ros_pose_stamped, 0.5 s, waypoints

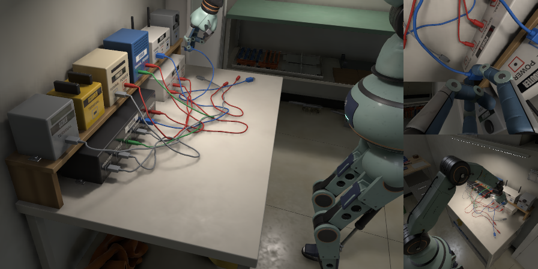R 646 -48 152, 38 -11 -92, 92 -10 39, 22, tips 0 28 102, 13 3 147, -14 5 149. Base. Camera 337 1135 565, 18 -82 -54, -97 -24 4
pose: {position: {x: 0.6460, y: -0.0479, z: 0.1516}, orientation: {x: 0.735, y: 0.648, z: 0.108, w: 0.169}}
gripper: {position: 0.0221}
thumb: {thumb_x: 0.0000, thumb_y: 0.0285, thumb_z: 0.1022}
index: {index_x: 0.0132, index_y: 0.0026, index_z: 0.1471}
middle: {middle_x: -0.0145, middle_y: 0.0048, middle_z: 0.1486}
base: {forward: 0.0000, left: 0.0000, turn_left: 0.000}

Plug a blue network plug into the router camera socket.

pose: {position: {x: 0.6933, y: -0.0466, z: 0.1469}, orientation: {x: 0.721, y: 0.661, z: 0.110, w: 0.175}}
gripper: {position: 0.0067}
thumb: {thumb_x: 0.0000, thumb_y: 0.0289, thumb_z: 0.1025}
index: {index_x: -0.0006, index_y: 0.0023, index_z: 0.1417}
middle: {middle_x: -0.0001, middle_y: 0.0027, middle_z: 0.1424}
base: {forward: 0.0000, left: 0.0002, turn_left: 0.000}
